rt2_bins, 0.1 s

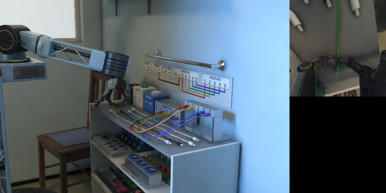R 643 84 5, -1 1 -100, -87 49 1, 0, tips 0 -13 159, 30 125 157, 0 10 161, -30 124 157. Camera -270 -1702 491, 52 83 -21, 85 -53 0

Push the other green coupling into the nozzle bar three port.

0 128 128 128 128 128 128 255 128 134 124 128 125 130 128 119 121 128 125 131
